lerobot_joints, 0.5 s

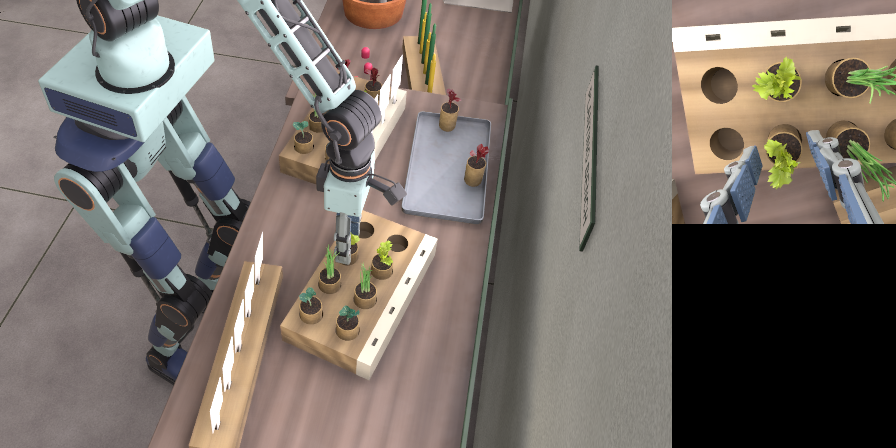R joints 19 40 5 97 -5 44 -20, 532 -139 97, 0 0 -100, 15 -99 0, 52. Torso joints 398. Camera 823 -858 1091, -25 58 -77, 92 40 0
{"j1.pos": 19.4, "j2.pos": 39.8, "j3.pos": 5.5, "j4.pos": 97.0, "j5.pos": -5.5, "j6.pos": 43.5, "j7.pos": -19.7, "grip.pos": 37, "t1.pos": 398.0}

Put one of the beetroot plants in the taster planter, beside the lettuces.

{"j1.pos": 14.5, "j2.pos": 34.2, "j3.pos": 6.4, "j4.pos": 91.6, "j5.pos": -4.7, "j6.pos": 54.6, "j7.pos": -14.9, "grip.pos": 37, "t1.pos": 397.9}
